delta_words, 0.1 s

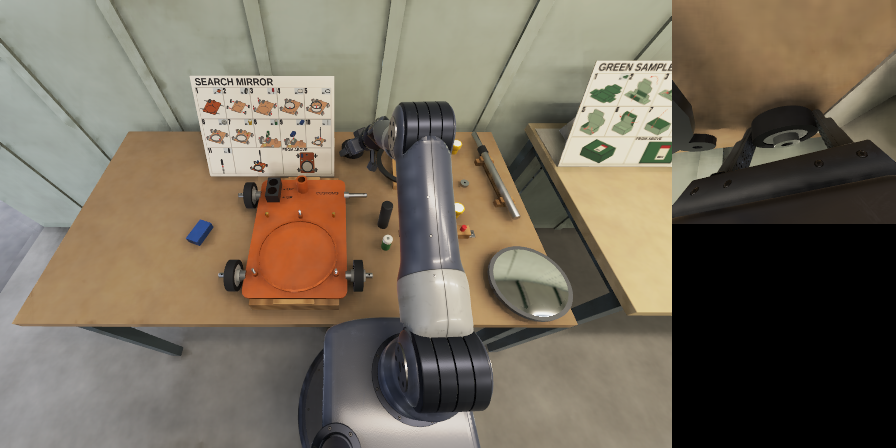R 60 697 771, -33 77 55, -86 -1 -50, 79. Base. Head 0 57. Camera 716, 0 84 54, 100 0 0

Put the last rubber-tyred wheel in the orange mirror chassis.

R right 2 up 43 near 5 tipnear 2 cw 2 tipleft 1 close 18 B500500500
